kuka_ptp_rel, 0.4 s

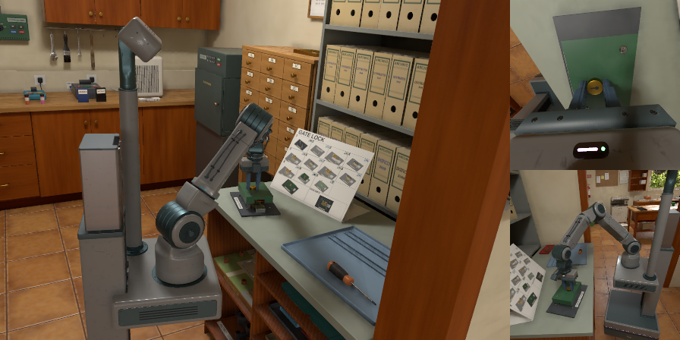R joints -23 41 46 90 -31 63 -14, 390 445 82, 0 1 -100, 100 1 0, 27. Torso joints 391. Base. Camera -33 -1119 750, 25 91 -35, 97 -24 7

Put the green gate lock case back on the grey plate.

PTP_REL {A1 -0.19, A2 0.51, A3 -0.44, A4 0.58, A5 -0.43, A6 -1.04, A7 0.32}
GRIP(17.5)
